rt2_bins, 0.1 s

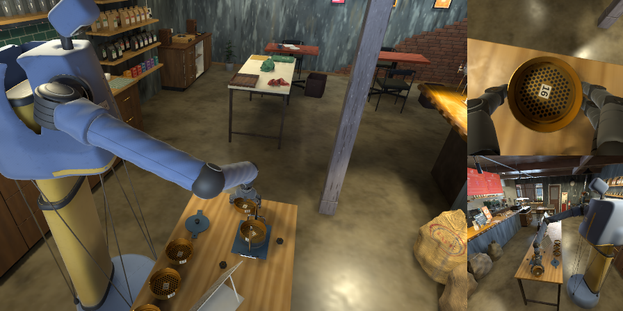R 780 51 29, 6 38 -92, 98 -18 -1, 126, tips 0 -75 176, 15 73 178, -15 73 178. Base. Camera 585 -1206 1146, 8 84 -53, 100 -8 3

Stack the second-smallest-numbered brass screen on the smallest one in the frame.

0 128 128 128 128 128 128 72 128 136 129 128 123 129 128 122 129 128 128 128
